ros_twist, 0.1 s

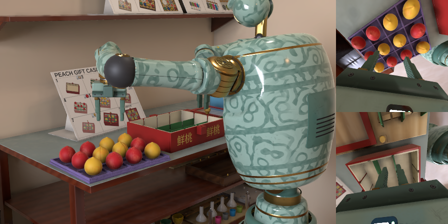R 460 -108 123, 1 0 -100, -100 -1 -1, 24. L 445 389 159, 1 -1 -100, -70 -71 0, 68. Base. Camera -762 1310 523, 69 -69 -22, -70 -71 0

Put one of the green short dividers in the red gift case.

right_twist: {linear: {x: -0.108, y: -0.204, z: -0.023}, angular: {x: 0.00, y: 0.00, z: 0.00}}
right_gripper: {position: 0.024}
left_twist: {linear: {x: 0.000, y: 0.000, z: 0.000}, angular: {x: 0.00, y: 0.00, z: 0.00}}
left_gripper: {position: 0.068}
cmd_vel: {linear: {x: 0.000, y: 0.000}, angular: {z: 0.00}}
